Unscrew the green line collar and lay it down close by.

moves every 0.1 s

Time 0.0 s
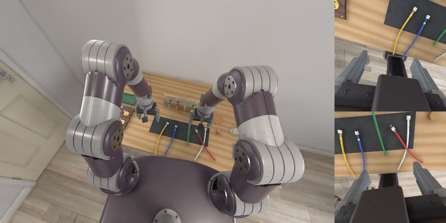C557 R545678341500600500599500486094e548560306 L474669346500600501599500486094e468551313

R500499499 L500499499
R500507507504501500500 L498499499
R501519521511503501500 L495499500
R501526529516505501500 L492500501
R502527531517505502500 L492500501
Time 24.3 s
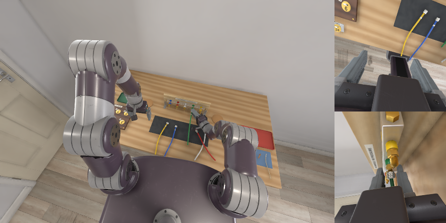C557 R546717391453515587520598494028e568645316 L462668348500600500599500486094e460550314

hold
hold
hold
R500499499499500498500
R500499499497500491500
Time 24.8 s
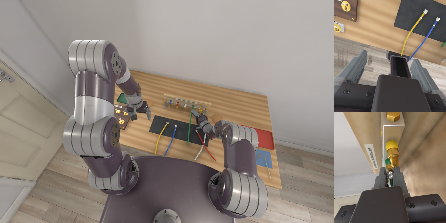C557 R546717391453516587522597494016e568645316 L462668348500600500599500486094e460551314

R500499499495500482500
R500499499494500475500
R499499499493499472500
R499499499492499470500
R499499499491499469500
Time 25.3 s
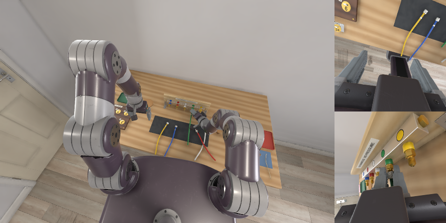C557 R546717391466544583560578484016e563627320 L462668348500600500599500486094e461551314

R500499499492499469500
R500499499492499469500
R500499499492499471500
R500498499493499474500
R499498499494499477500
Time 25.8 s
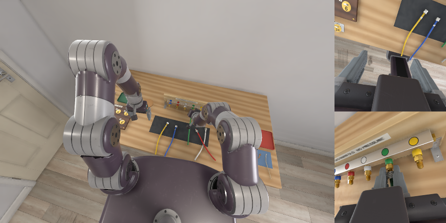C557 R547717391500567575593528475016e550615321 L462668349500600500599500486094e461551314

R499498499494499479500
R499498499494499480500
R499498499495499480500
R499498499495499479500
R499498500494499477500
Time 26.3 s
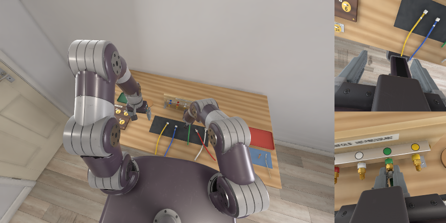C557 R546717391528569567596487474016e538614323 L462668348500600501599500486094e461550313

R499498500494499475500
R499498500494498474500
R499498499493498472500
R499498499492499470500
R498499498492499470500
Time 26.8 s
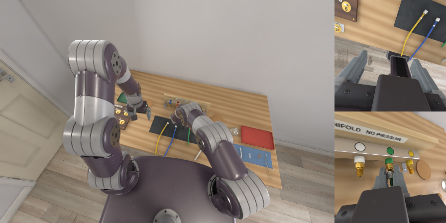C557 R546717391560555558576438479016e525624325 L462668348500600501599500486094e461550313

R498499498492499471500
R498499497493499474500
R498499497494499478500
R498499496496499487500
hold
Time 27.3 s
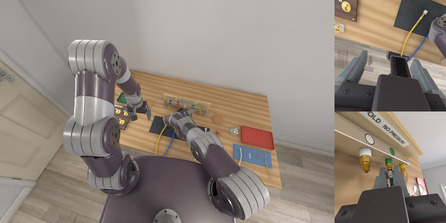C557 R546717390577534554548413487016e521644318 L462668348500600500599500486094e460550313

hold
R498499496500500500512
hold
hold
hold
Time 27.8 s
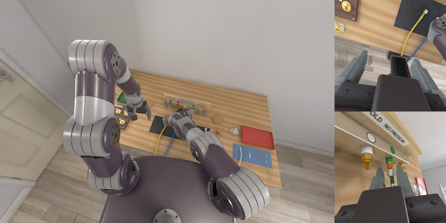C557 R546717390577534554548413487028e521644319 L462668348500600501599500486094e461550314

R501499500500500502500
R502499502502500509500
R502499502505500517500
R501499501507500524500
R501499499508500529500
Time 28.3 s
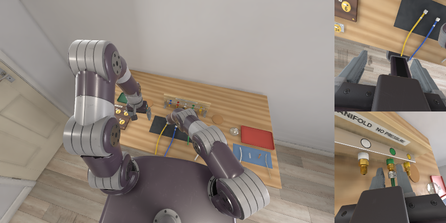C557 R546717391565549558569430482028e522633323 L462669348500600500599500486094e461551314

R501498499508500531500
R502498499508500532500
R502499499507500530500
R502500499507500528500
R501500499507500526500
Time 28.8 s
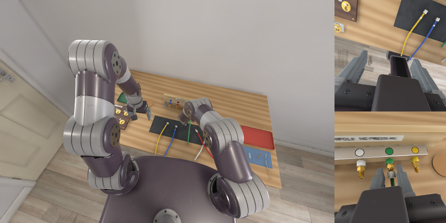C557 R546717391533567566594478475028e533616325 L462668348500600500599500486094e461551314

R501499499506500525500
R501499499506500524500
R501499500506500523500
R500499500506500522500
R500499501507499522500
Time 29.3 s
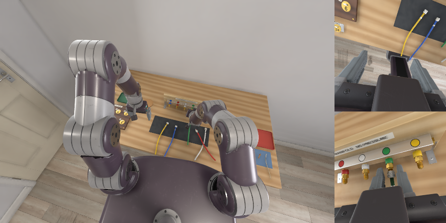C557 R546717391508569572595517474028e545614322 L462668348500600500599500486094e461551314

R501499501507499524500
R501499500508499526500
R500499500509500529500
R499499500509499531500
R499498500510499532500
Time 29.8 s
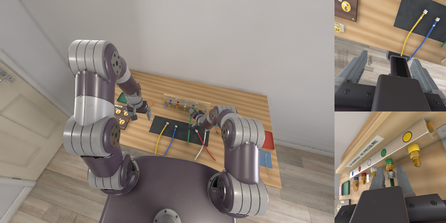C557 R546717391474553581572566480028e558621320 L462668348500600501599500486094e460550314

R500499499510499532500
R500499499510499532500
R500498500510499531500
R500498499509500528500
R500498499507500523500
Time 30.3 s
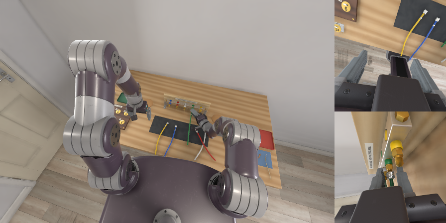C557 R546717391454521586528596491028e567639317 L462668348500600501599500486094e460550314

R500498498505500514500
hold
hold
hold
R500499500501500500472
hold
